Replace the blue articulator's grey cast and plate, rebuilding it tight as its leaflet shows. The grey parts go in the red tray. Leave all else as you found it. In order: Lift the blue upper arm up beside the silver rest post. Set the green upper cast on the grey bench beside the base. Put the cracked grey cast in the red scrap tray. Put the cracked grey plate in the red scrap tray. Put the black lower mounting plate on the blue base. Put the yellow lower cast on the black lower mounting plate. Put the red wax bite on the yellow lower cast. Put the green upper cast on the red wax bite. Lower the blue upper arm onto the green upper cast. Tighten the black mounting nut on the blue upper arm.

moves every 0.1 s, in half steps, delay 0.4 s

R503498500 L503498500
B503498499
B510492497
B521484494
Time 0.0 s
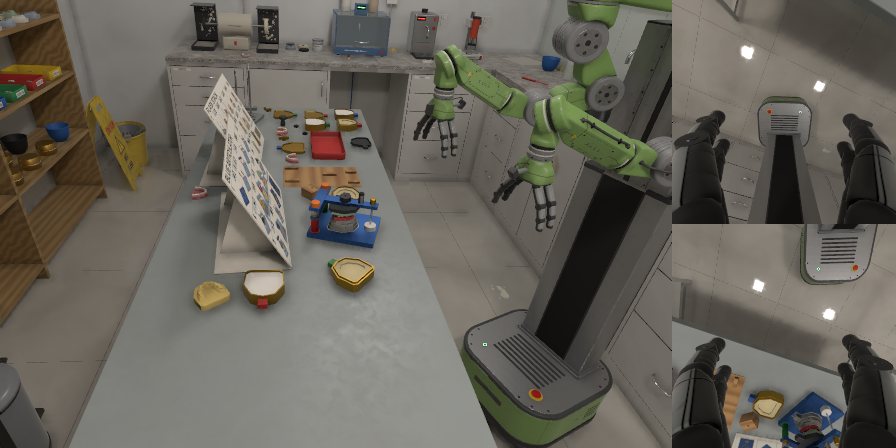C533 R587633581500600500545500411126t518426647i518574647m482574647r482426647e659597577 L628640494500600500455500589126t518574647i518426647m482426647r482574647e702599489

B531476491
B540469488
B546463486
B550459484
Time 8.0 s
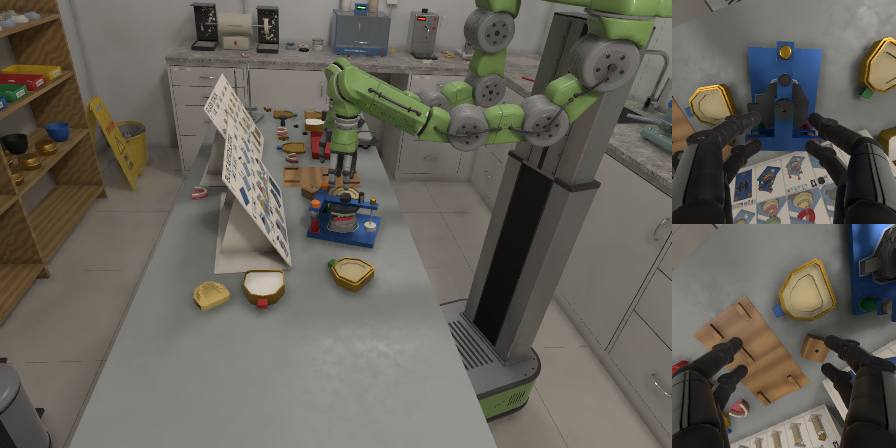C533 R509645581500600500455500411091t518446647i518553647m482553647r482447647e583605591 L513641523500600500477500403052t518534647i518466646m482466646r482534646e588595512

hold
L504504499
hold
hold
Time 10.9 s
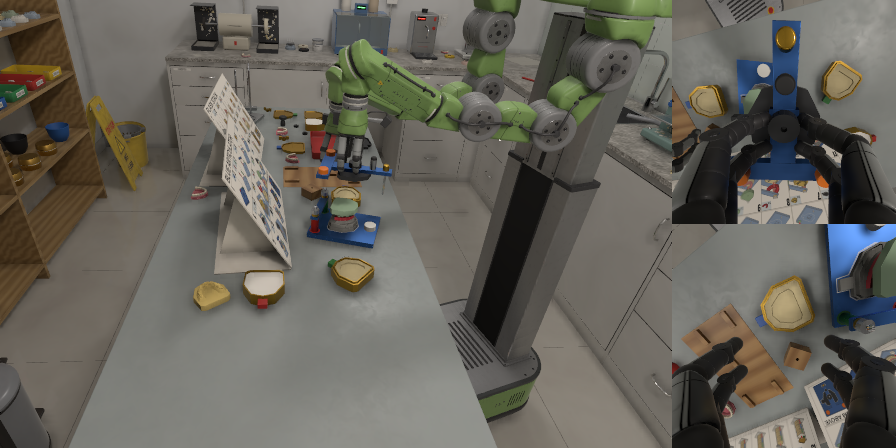C533 R510643562500600501461501408091t518446647i518553647m482553647r482447647e581603584 L518617498500600500486500401025t518520645i518479645m482479645r482520645e591581501

R510494394497488500500e480480448 L523474399499490499500
R508506401497488500500 L524476406500490500500
R507518427499490501500 L518480425500492500500
R505526461 L514486447497494500500
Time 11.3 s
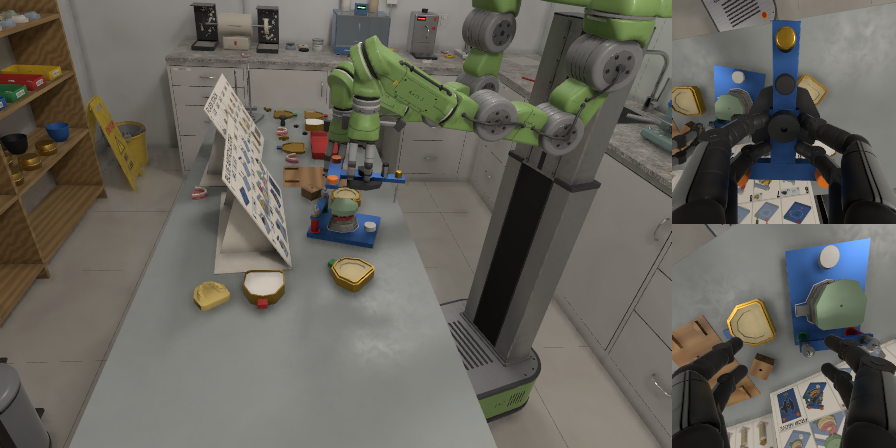C533 R512640542500600501470501405091t518446647i518553647m482553647r482447647e577600574 L521612479500600500493500400025t518520645i518479645m482479645r482520645e593577491

R505522488 L509490474497496500500
R504512502 L505492493
R503502506
hold
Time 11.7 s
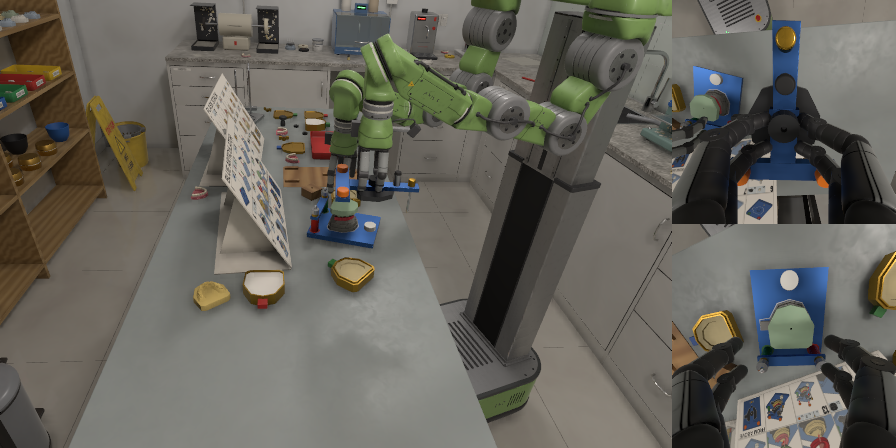C533 R513643523500600501477501403091t518447647i518553647m482553647r482447647e574599566 L525609460500600501500501400025t518520645i518479645m482479645r482520645e594573484

hold
hold
hold
hold
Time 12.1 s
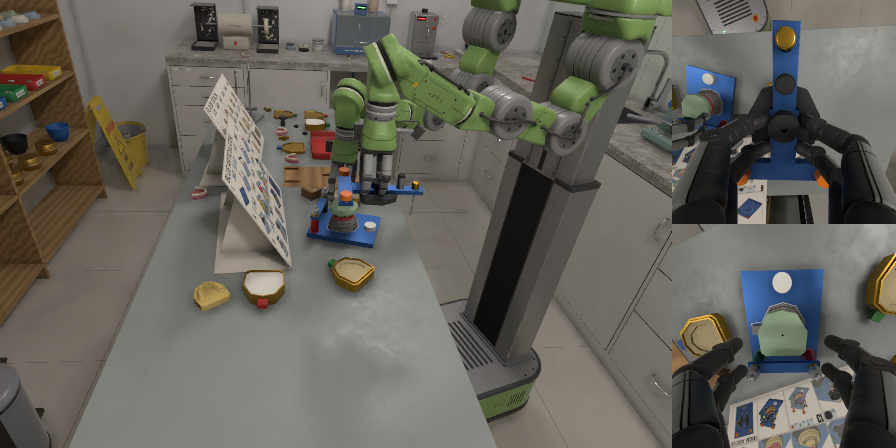C533 R513644523500600501477501403091t518447647i518553647m482553647r482447647e575600566 L526608459500600500501500400025t518520645i518479645m482479645r482520645e594573483

R501498504 L504496504
L504496507
hold
R503498503
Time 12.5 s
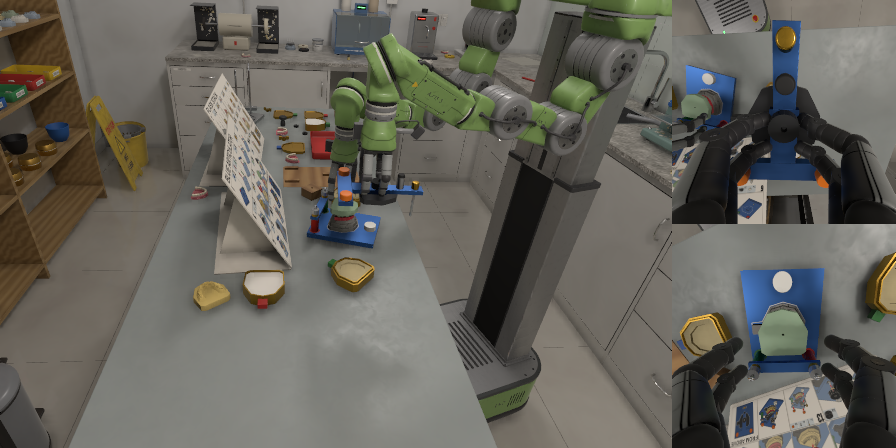C533 R513644523500600501477500403091t518447647i518553647m482553647r482447647e575601566 L526608459500600500501500400025t518520645i518479645m482479645r482520645e594573483

L503496500
hold
R504504502
R504518502
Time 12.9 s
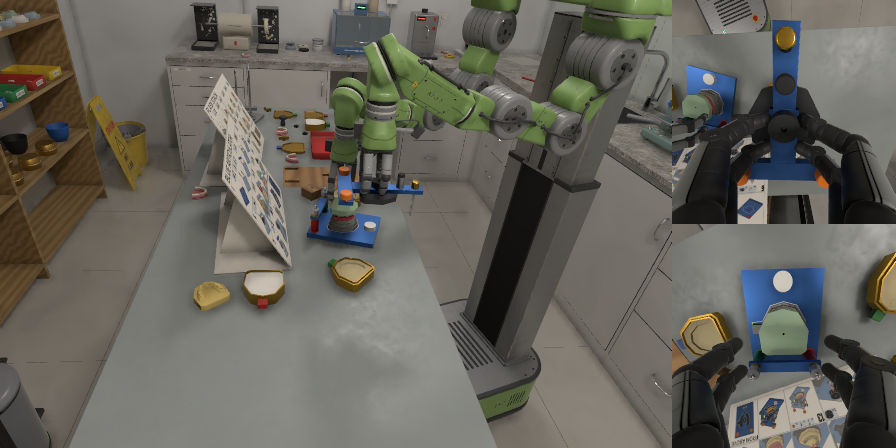C533 R513644523500600500477500403091t518447647i518553647m482553647r482447647e575601566 L526608459500600500501500400025t518520645i518479645m482479645r482520645e594573483

R505536503
R503554503
R503558503 L503496503
R501544501
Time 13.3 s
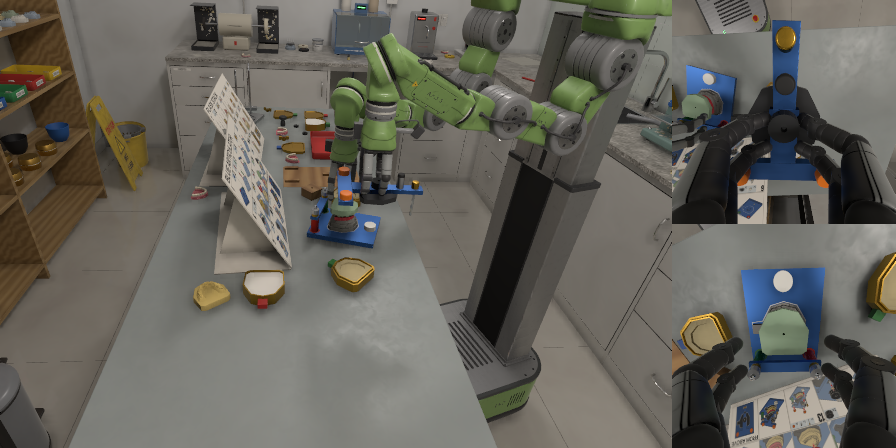C533 R513645523500600501477500403091t518447647i518553647m482553647r482447647e575601566 L526608459500600500501500400025t518520645i518479645m482479645r482520645e594573483

R501524501
hold
R504500502
hold
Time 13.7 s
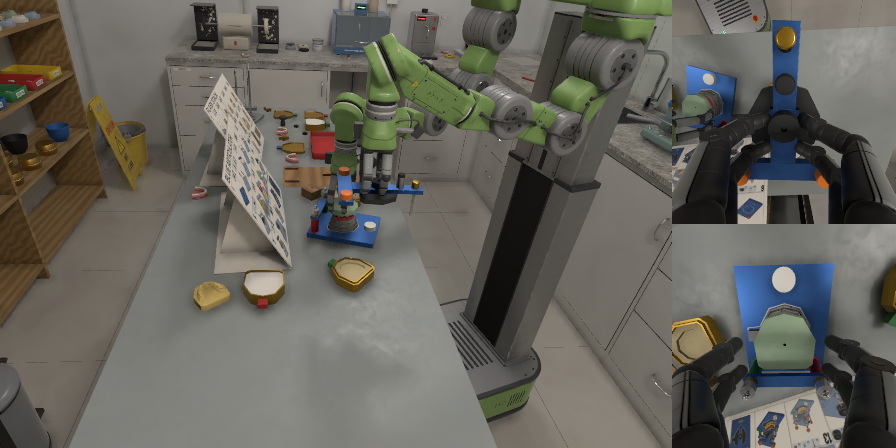C533 R513657523500600501477501403091t518447647i518553647m482553647r482447647e576606567 L526608459500600500501500400025t518520645i518479645m482479645r482520645e594573483

hold
Rt500506500i500495500m500495500r500505500
Rt500511500i500489500m500489500r500511500
Rt500511500i500489500m500489500r500511500
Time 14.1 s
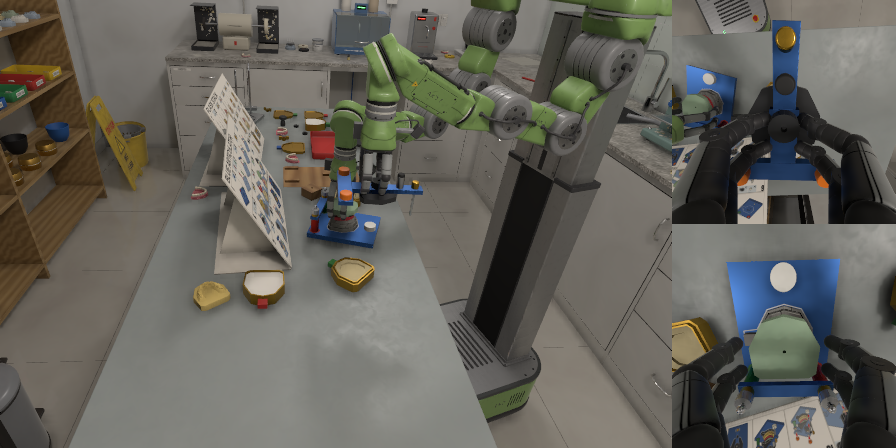C533 R514658523500600501477500403091t518447647i518553647m482553647r482447647e576607567 L526608459500600500501500400025t518520645i518479645m482479645r482520645e594573483

Rt500508500i500490500m500490500r500510500
Rt500500499i500500499m500495500r500505500
Rt500496500i500496500
Rt500502500i500487499m500488499r500511499
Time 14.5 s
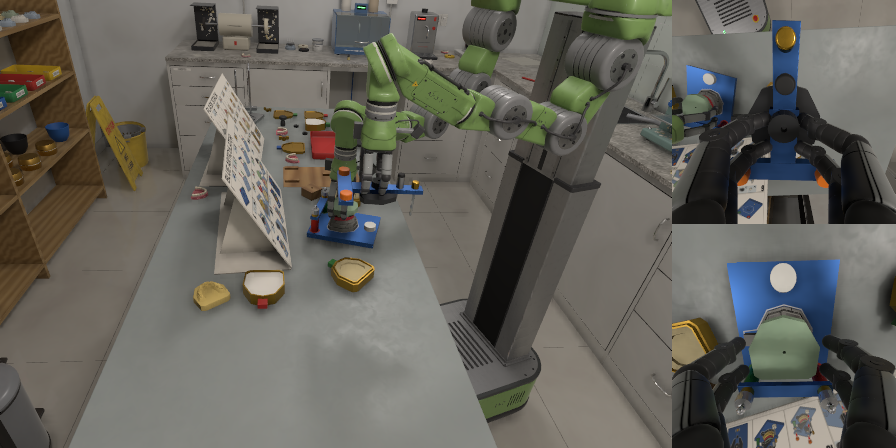C533 R514658523500600500477500403076t518454647i518547647m482547647r482453647e576607567 L526608459500600500501500400025t518520645i518479645m482479645r482520645e594573483

Rt500509500i500479498m500480497r500520497
R503490503t500511499i500479497m500479496r500522496
R503476503r500523496
R501452501m500481497
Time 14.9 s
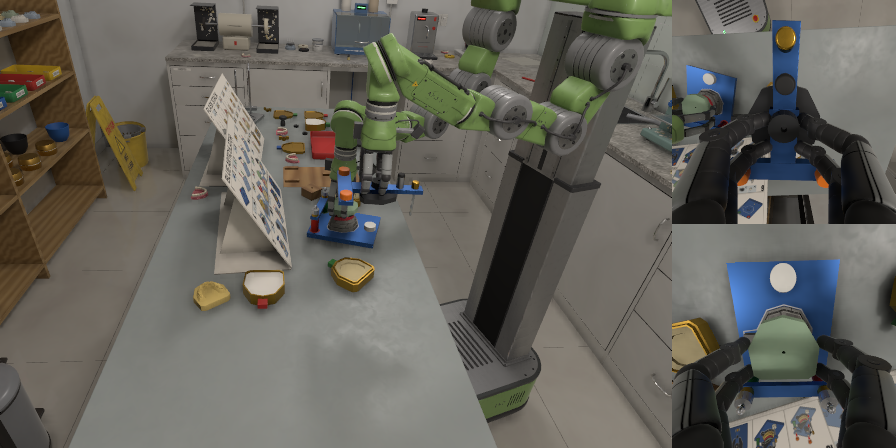C533 R514658523500600501477500403073t518454647i518543647m482542647r482457647e576607567 L526608459500600500501500400025t518520645i518479645m482479645r482520645e594573483

R501426501
R518420487
R547436463
R571466442 Li500535481
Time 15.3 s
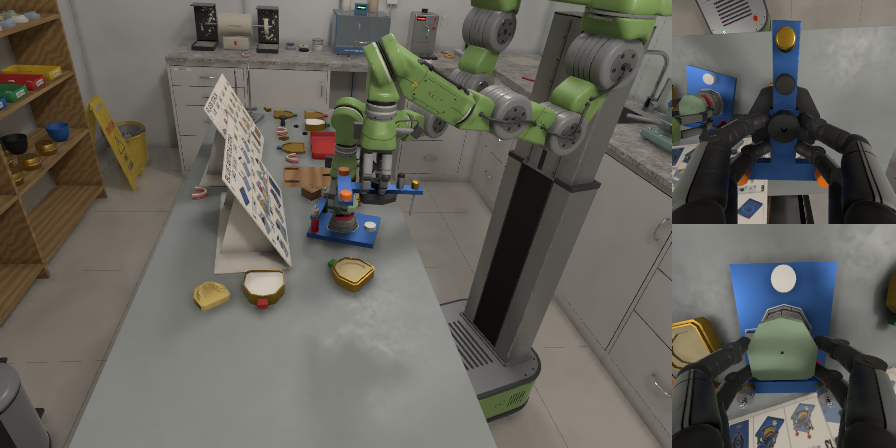C533 R513652523499600500477500403069t519456647i518541647m482540646r482457647e576605567 L526608459500600500501500400025t518520645i518479645m482479645r482520645e594573483

R583494431
R586516428
R586526428499502499500
R580538431
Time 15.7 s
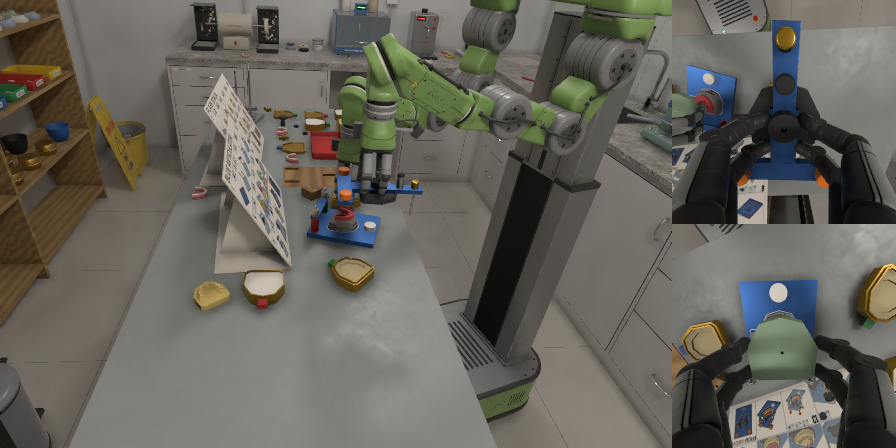C533 R521641516499600500477500403069t519456647i518541647m482540646r482457647e579601564 L526608459500600500501500400025t518520645i518479645m482479645r482520645e594573483

R574550436
R559570452
R535588474
R516590491
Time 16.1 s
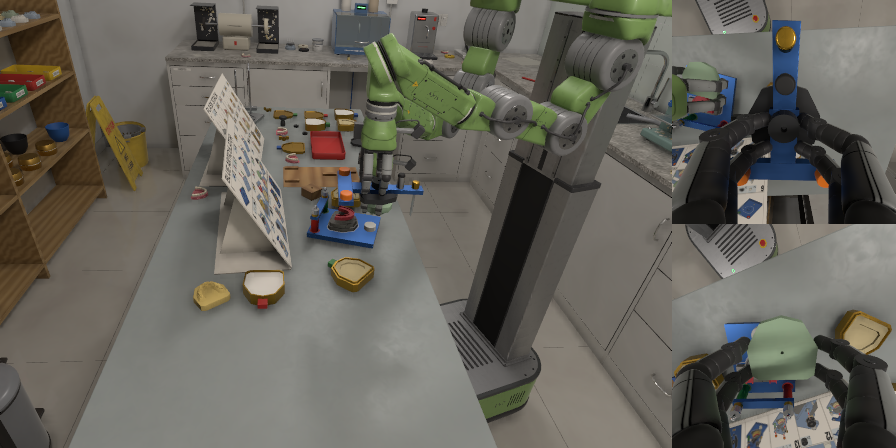C533 R538647501499600501476500403069t519456647i518541647m482540646r482457647e586605559 L526608459500600500501500400025t518520645i518479645m482479645r482520645e594573483

R506574500
R501552504
R498532504
R500516503
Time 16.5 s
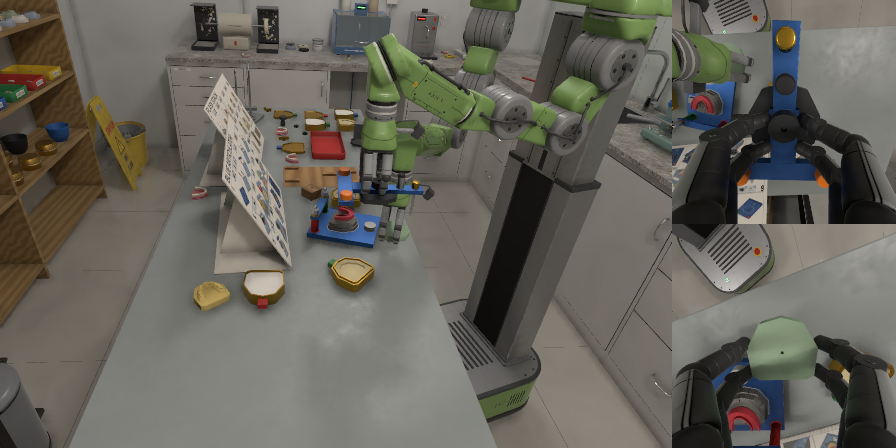C533 R547665494500600501476501403069t519456647i518541647m482540646r482457647e590612557 L526608459500600500501500400025t518520645i518479645m482479645r482520645e594573483

R501506504
hold
hold
hold
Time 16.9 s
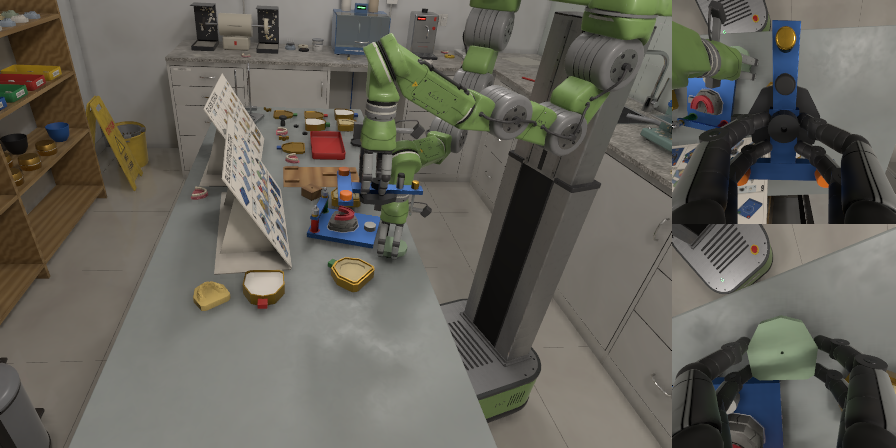C533 R546672494500600500476500403069t519456647i518541647m482540646r482457647e590614558 L526608459500600500501500400025t518520645i518479645m482479645r482520645e594573483

hold
Rt500507500i500486498m500486498r500517498
Rt500502500i500495500m500495500r500506500
R501498501t500499500i500501500m500501500r500499500
Rt500499500i500501500m500501500r500499500
Rt500498500i500502500m500502500r500498500
Rt500498500i500502500m500502500r500498500
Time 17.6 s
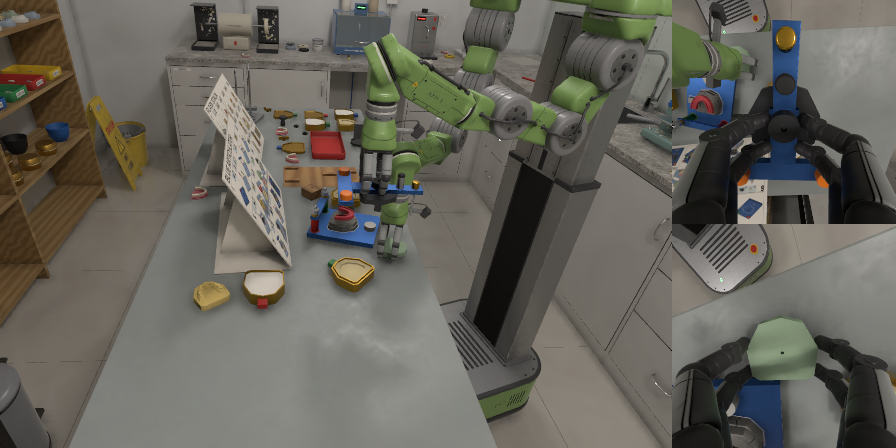C533 R546672494500600500476500403069t519456647i518541647m482540646r482457647e590614558 L526608459500600500501500400025t518520645i518479645m482479645r482520645e594573483

Rt500494500i500507500m500507500r500495500
Rt500492500i500510500m500511500r500492500
R503490503t500494500
R503480503
R503458503
R501434501
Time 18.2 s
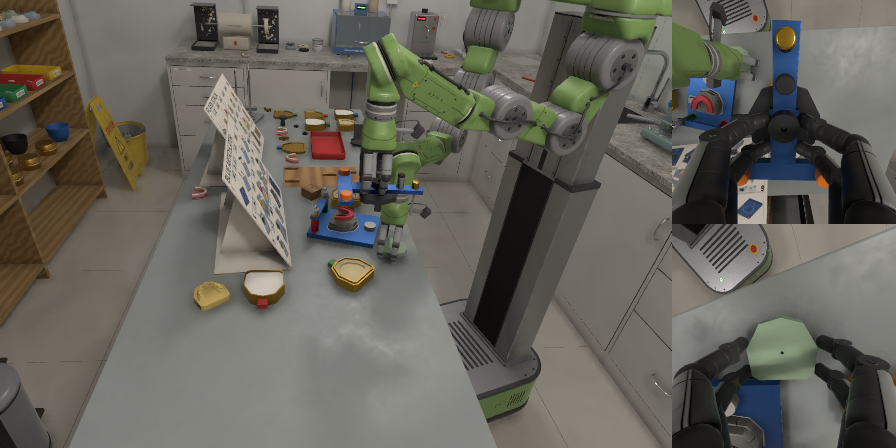C533 R546672494500600500476500403080t519450647i518547647m482546647r482452647e590614558 L526608459500600500501500400025t518520645i518479645m482479645r482520645e594573483

R492416509
R479410521
R461420537
R445434552
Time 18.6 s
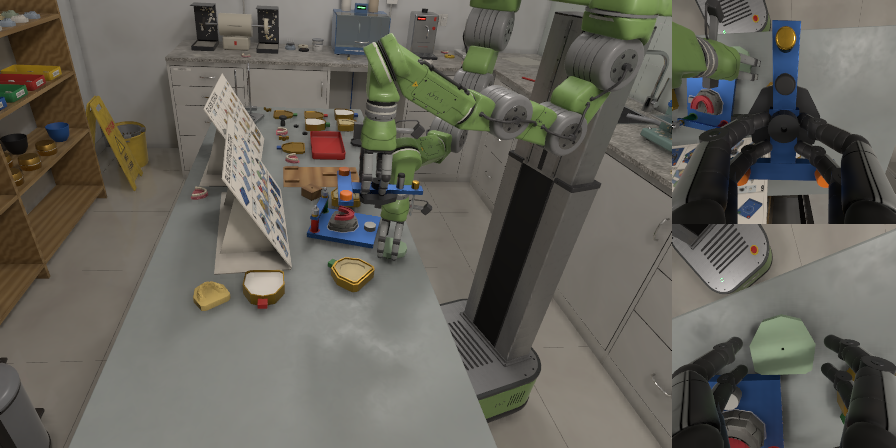C533 R546666494500600500476500403091t519446647i518553647m482553647r482447647e590613557 L526608459500600500501500400025t518520645i518479645m482479645r482520645e594573483

R431452564
R427460568
R425472569
R424478571
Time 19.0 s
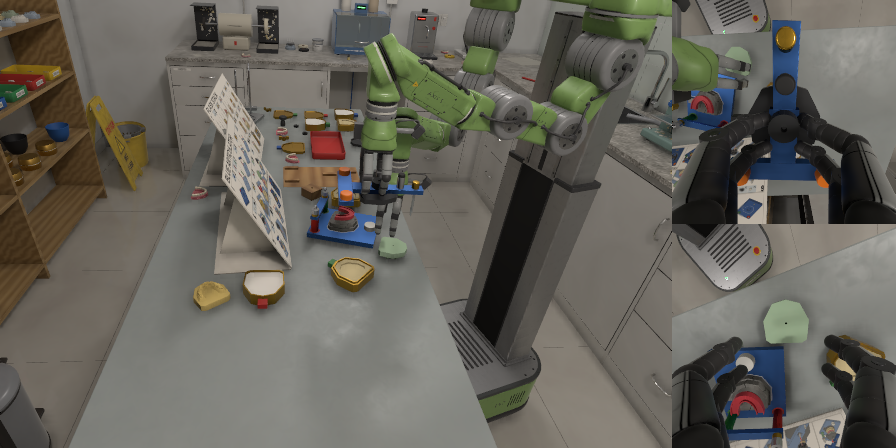C533 R541650499500600499476499403091t519446647i518553647m482553647r482447647e586607559 L526608459500600500501500400025t518520645i518479645m482479645r482520645e594573483

R428492567
R437506559
R455518543
R479524524
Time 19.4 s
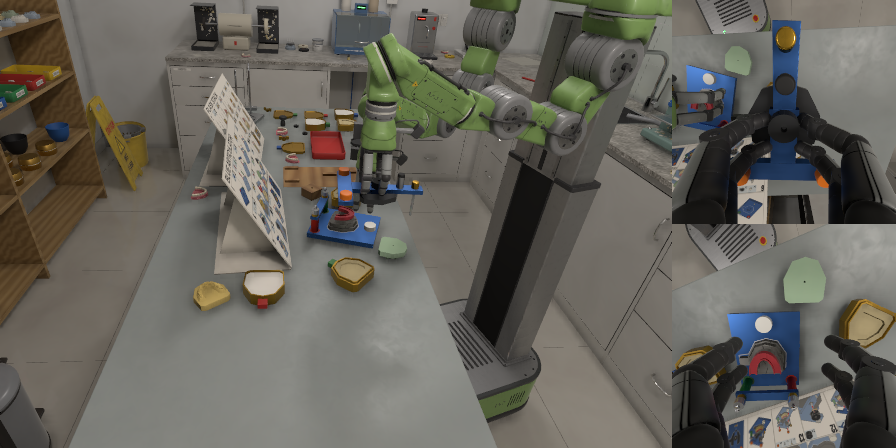C533 R525642512500600499476499403091t519446647i518553647m482553647r482447647e579603563 L526608459500600500501500400025t518520645i518479645m482479645r482520645e594573483

R495520510
hold
hold
hold
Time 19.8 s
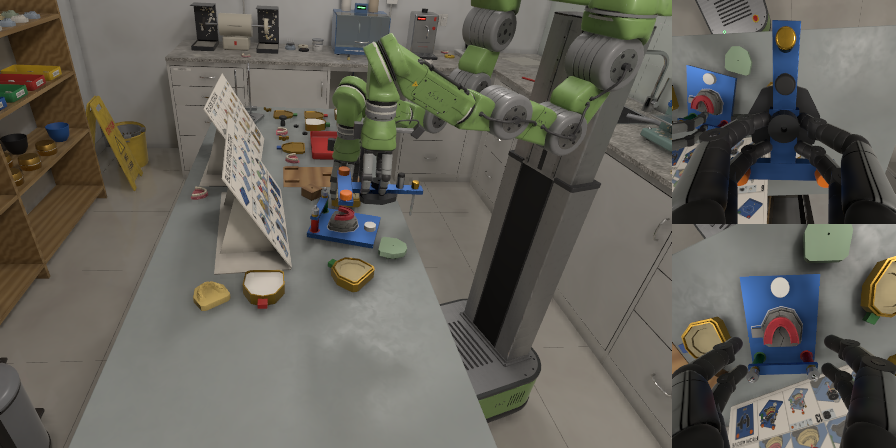C533 R513644523500600500476500403091t519446647i518553647m482553647r482447647e574603566 L526608459500600500501500400025t518520645i518479645m482479645r482520645e594573483

hold
R503500500
R503510500
R503524500
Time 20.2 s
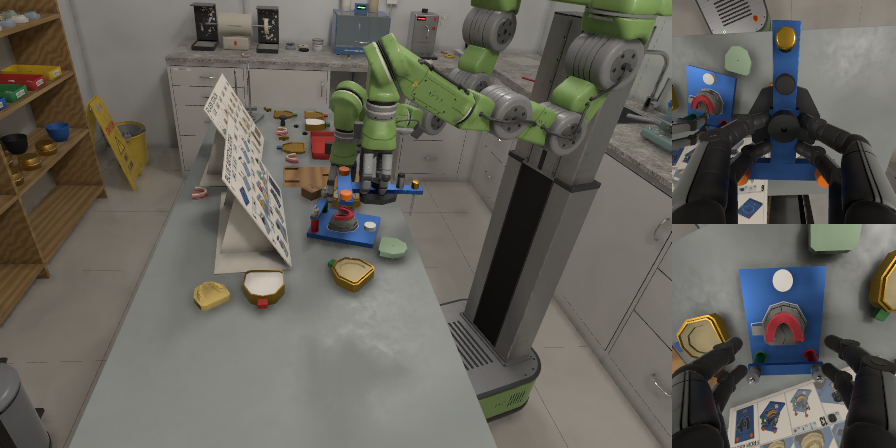C533 R513646523500600500476500403091t519446647i518553647m482553647r482447647e575604566 L526608459500600500501500400025t518520645i518479645m482479645r482520645e594573483

R504548502
R504566502
R503574503
R501568501
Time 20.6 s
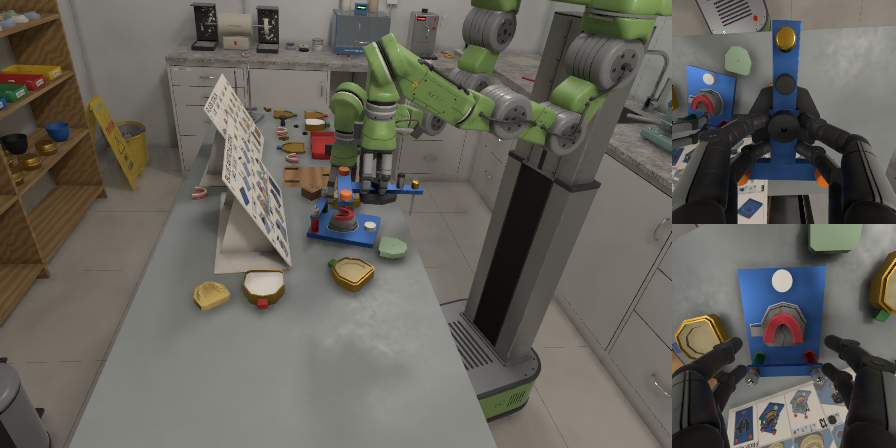C533 R513649523500600500476500403091t519446647i518553647m482553647r482447647e575605566 L526608459500600500501500400025t518520645i518479645m482479645r482520645e594573483

R501552501 Lt500477490i500536480
R501532501
R503514503
hold
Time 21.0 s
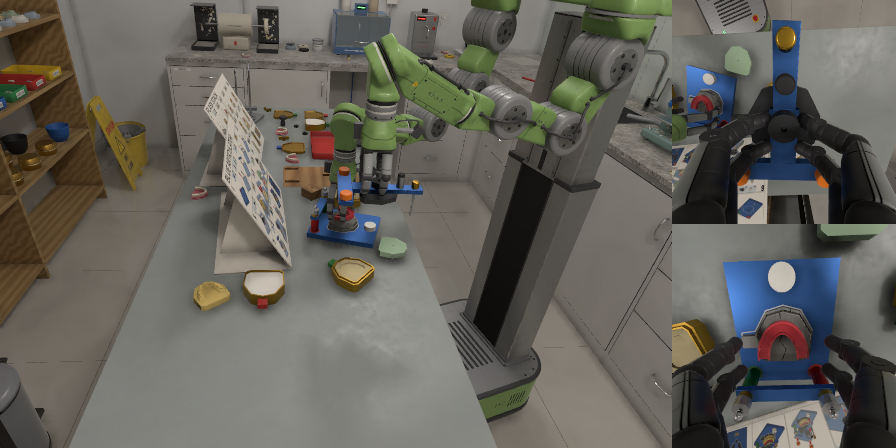C533 R513663523500600500476500403091t519446647i518553647m482553647r482447647e576611567 L526608459500600500501500400025t518520645i518479645m482479645r482520645e594573483

hold
hold
Rt500506500i500497500m500497500r500502500
Rt500512500i500492500m500492500r500508500
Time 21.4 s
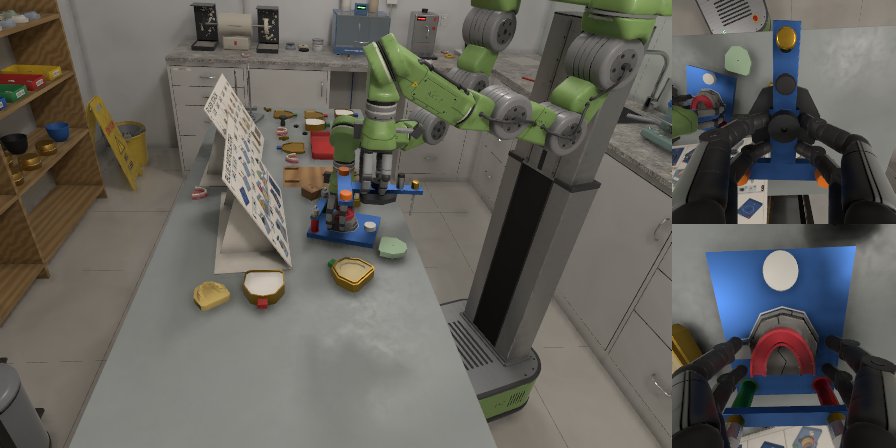C533 R513668523500600500476500403091t519446647i518553647m482553647r482447647e577612567 L526608459500600500501500400025t518520645i518479645m482479645r482520645e594573483

Rt500514500i500488500m500488500r500512500
Rt500508500i500488500m500488500r500512500
Rt500493500i500499500m500499500r500501500
Rt500498500i500493500m500494500r500505500
Rt500506499i500486499m500487499r500512499
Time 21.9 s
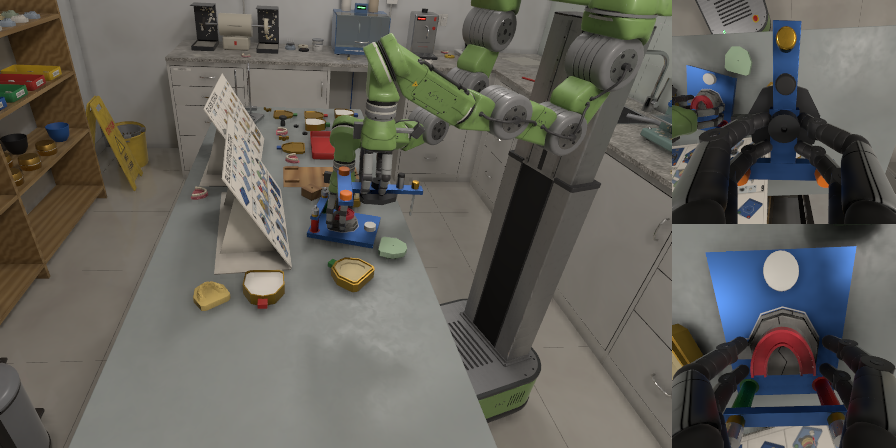C533 R513668523500600500476500403074t519456647i518547647m482547647r482453647e577612568 L526608459500600500501500400025t518520645i518479645m482479645r482520645e594573483

Rt500512499i500480498m500481498r500519498
hold
hold
R501496501
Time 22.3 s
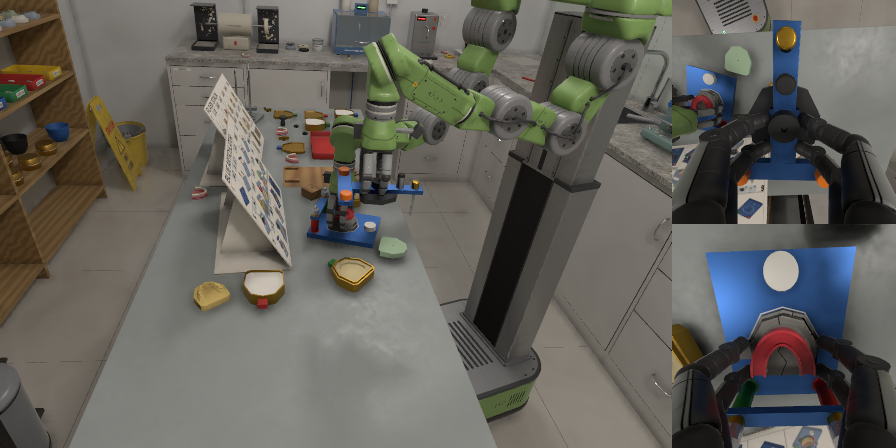C533 R513668523500600500476500403072t519455647i518542647m482541647r482457647e577612567 L526608459500600500501500400025t518520645i518479645m482479645r482520645e594573483

R501482501
R501462501
R501430501
R503406503
R502394514500504500500
R501400534501508499500
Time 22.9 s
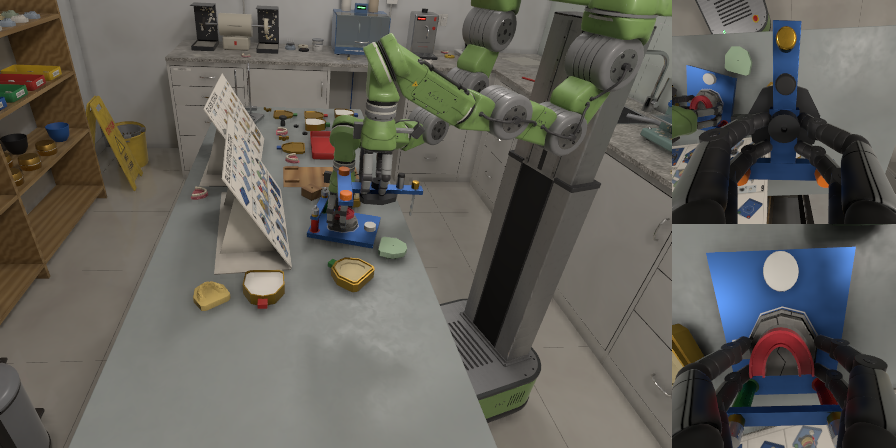C533 R513666523500600500476500403069t519456647i518541647m482540647r482457647e577611567 L526608459500600500501500400025t518520645i518479645m482479645r482520645e594573483

R498428569501518499500
R494462599501526499500
R495488617501530499500
R493496621501532499500
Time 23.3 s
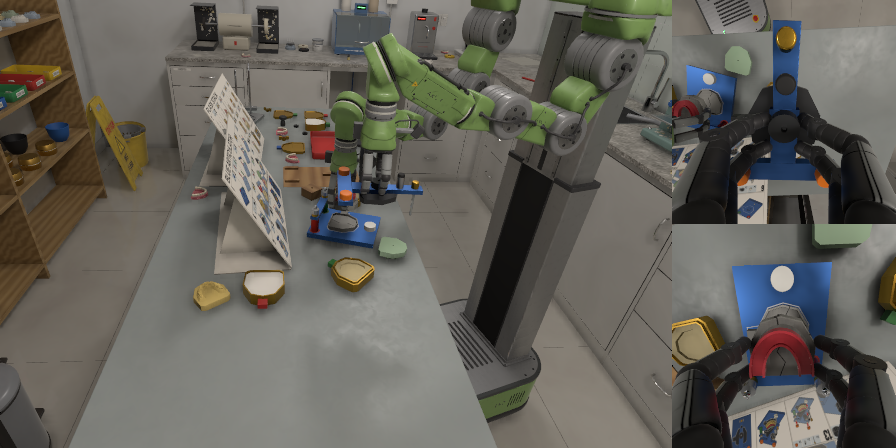C533 R513648525499600499474499403069t519456647i518541647m482540647r482457647e575605568 L526608459500600500501500400025t518520645i518479645m482479645r482520645e594573483

R495502623501532499500
R493504621501532499500
R493504621501532499500
R495504620501532499500
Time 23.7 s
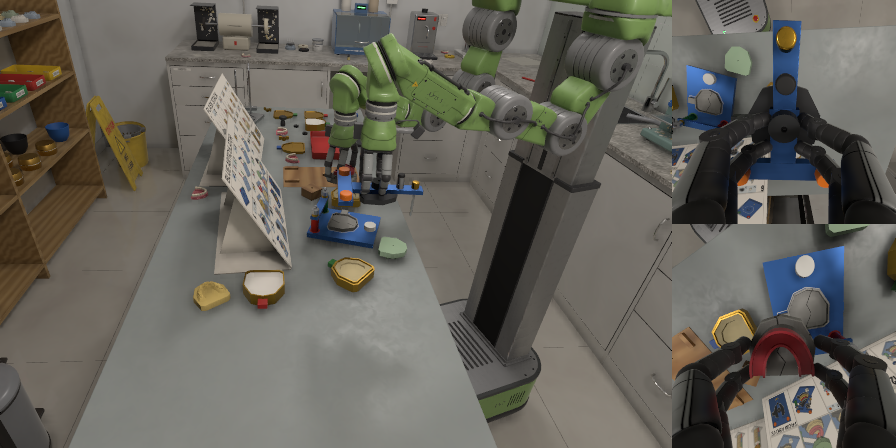C533 R512640544499600500458499409069t519456647i518541647m482540647r482457647e578605578 L526608459500600500501500400025t518520645i518479645m482479645r482520645e594573483

R495506620501532499500
R493504619501532499500
R495504620501532499500
R495504620503532500500
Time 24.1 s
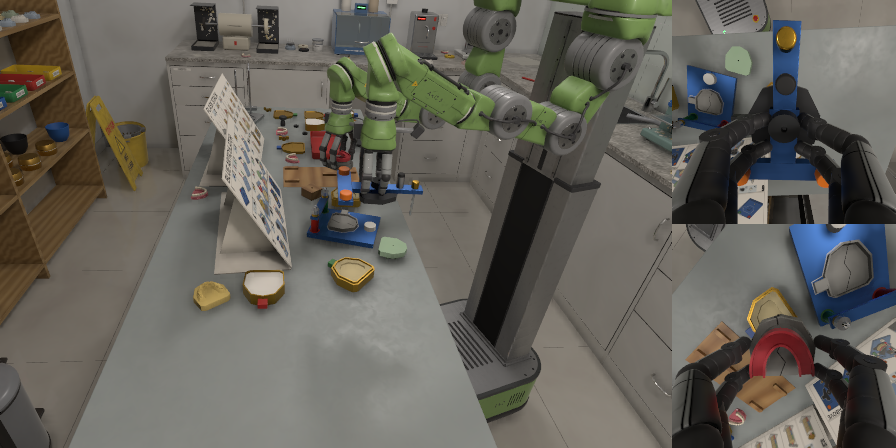C533 R510641569500600499438499421069t519456647i518541647m482540647r482457647e581606588 L526608459500600500501500400025t518520645i518479645m482479645r482520645e594573483

R493504619501532501500
R495504617501530501500
R495502617501530501500
R495502617503532500500
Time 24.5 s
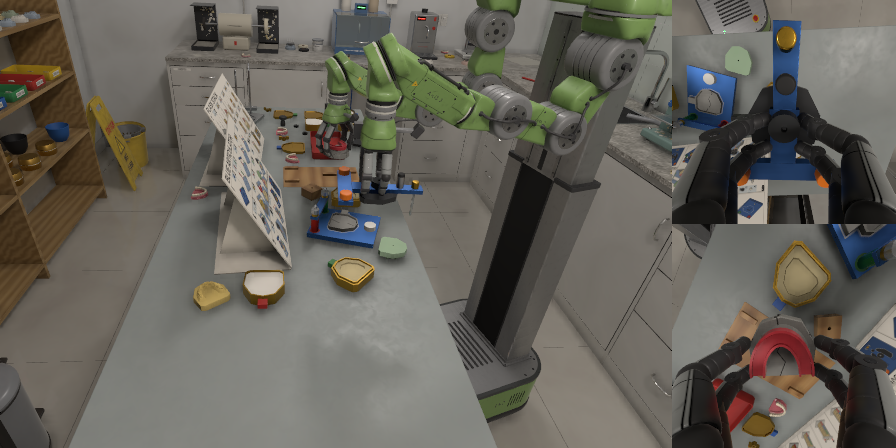C533 R508643596500600500420500440069t519456647i518541647m482540647r482457647e581607596 L526608459500600500501500400025t518520645i518479645m482479645r482520645e594573483

R495502617503532500500
R495504617500532500500
R494508616500530500500
R495512614501530501500
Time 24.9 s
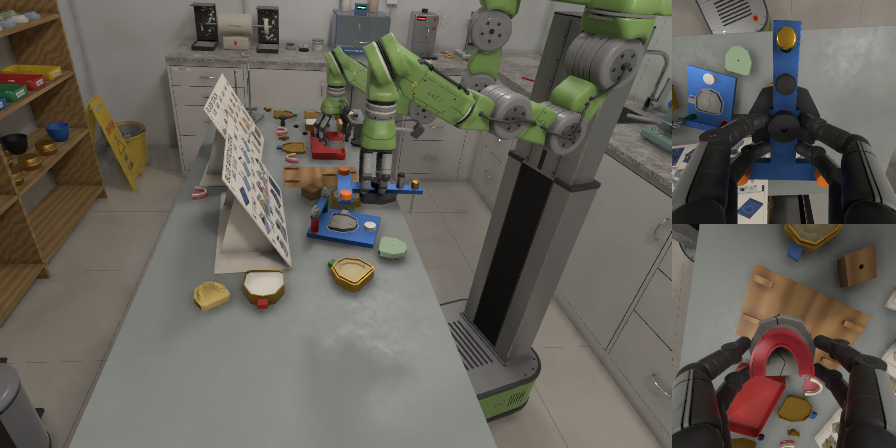C533 R507644618500600499410500456069t519456647i518541647m482540647r482457647e577608604 L526608459500600500501500400025t518520645i518479645m482479645r482520645e594573483

R495524606503528500500
R498534591501526501500
R498538558503516503500
R501534526503508503500
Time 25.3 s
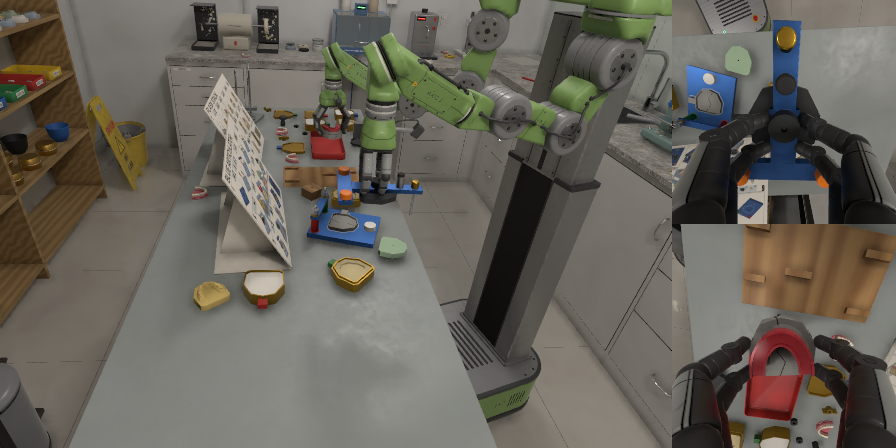C533 R505646642501600499403500477069t519456647i518541647m482540647r482457647e572607615 L526608460500600500501500400025t518520645i518479645m482479645r482520645e594573483

R501518504
R503504497
hold
hold
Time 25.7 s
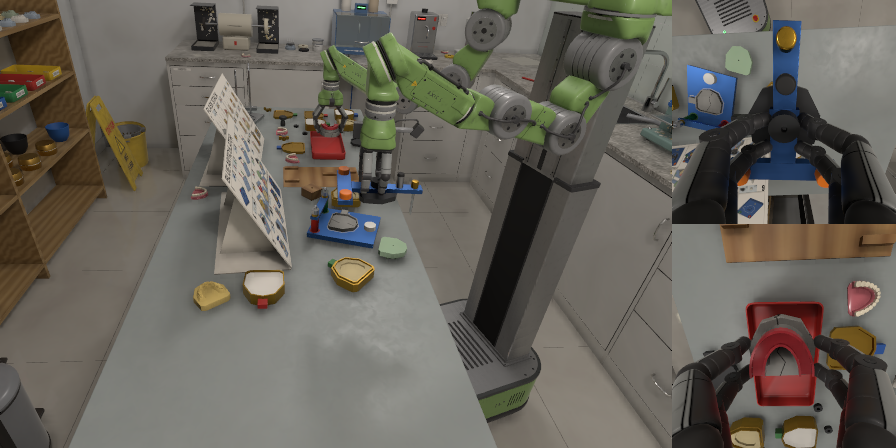C533 R504654658500600499400500492069t519456647i518541647m482540647r482457647e569608622 L525608460500600500501500400025t518520645i518479645m482479645r482520645e594573483

hold
hold
R503496497
R503496495
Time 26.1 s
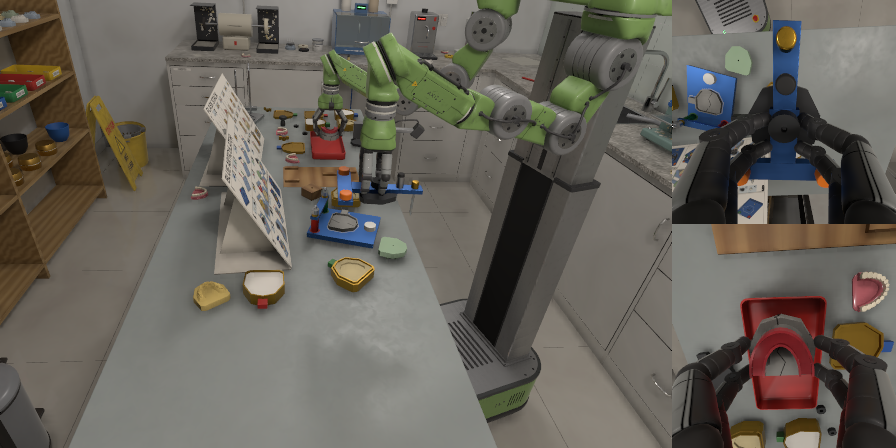C533 R504655659500600500400500493069t519456647i518541647m482540647r482457647e570609621 L526608459500600500501500400025t518520645i518479645m482479645r482520645e594573483

hold
hold
hold
hold
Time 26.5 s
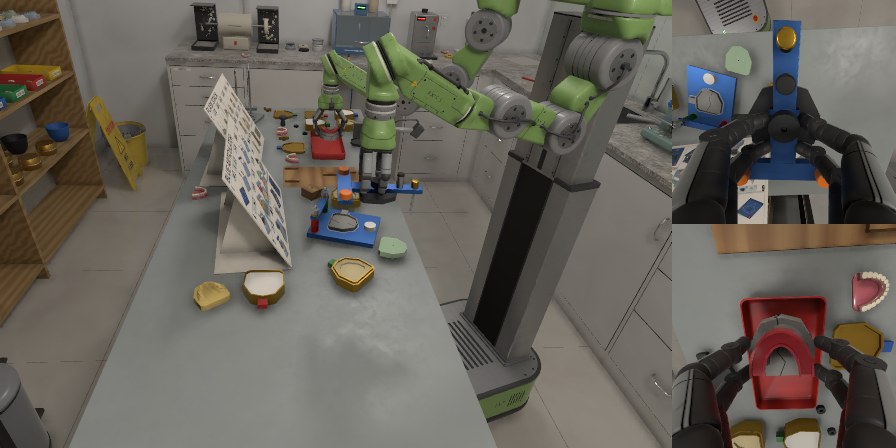C533 R504655659500600500400500493069t519456647i518541647m482540647r482457647e570609621 L525608460500600500501500400025t518520645i518479645m482479645r482520645e594573483

R501508499
R501520499
R502540496
R503554497
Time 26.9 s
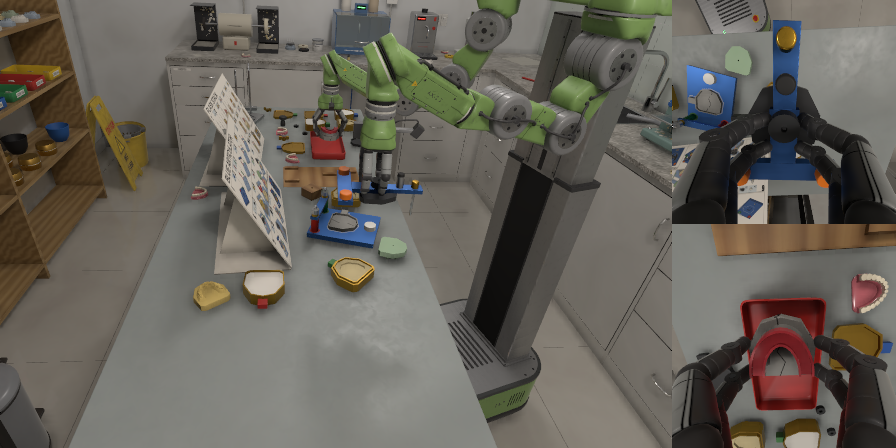C533 R504655658500600500400500493069t519456647i518541647m482540647r482457647e570609621 L526608460500600500501500400025t518520645i518479645m482479645r482520645e594573483

R503556497
R503548500
R503534500
R504520499
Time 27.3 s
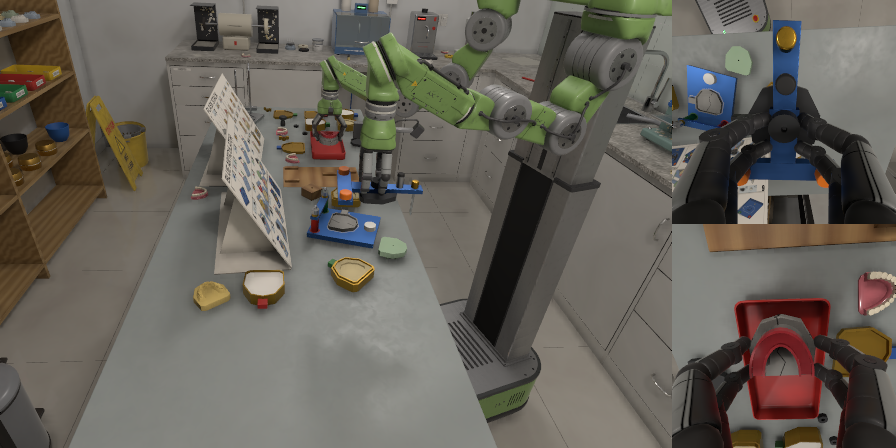C533 R503665658500600500400500493069t519456647i518541647m482540647r482457647e570611621 L526608460500600500501500400025t518520645i518479645m482479645r482520645e594573483

R503506500
hold
hold
hold
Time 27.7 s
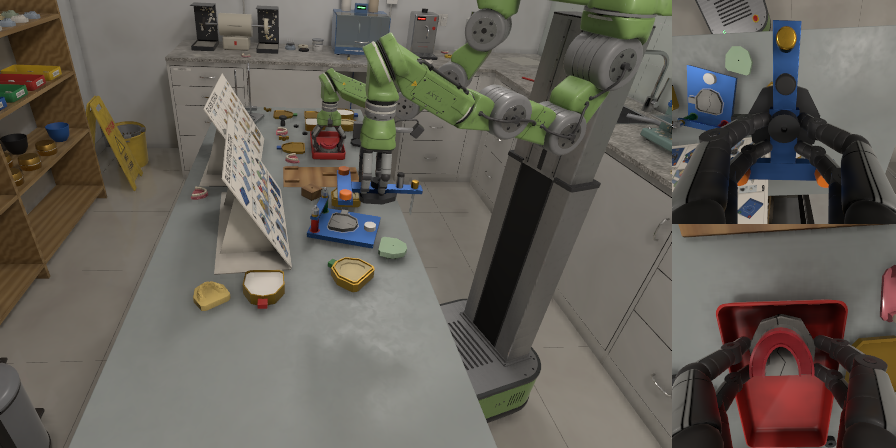C533 R503672658500600500400500493069t519456647i518541647m482540647r482457647e571613620 L525608460500600500501500400025t518520645i518479645m482479645r482520645e594573483

Rt500504500i500492499m500492499r500510499
Rt500499500i500499500m500499500r500500501
Ri500501500m500501500r500499500
Rt500499500i500502500m500502500r500499500
Rt500498500i500502500m500502500r500499500
R503496497t500497500i500503500m500503500r500498500
Rt500496500i500506500m500507500r500496500
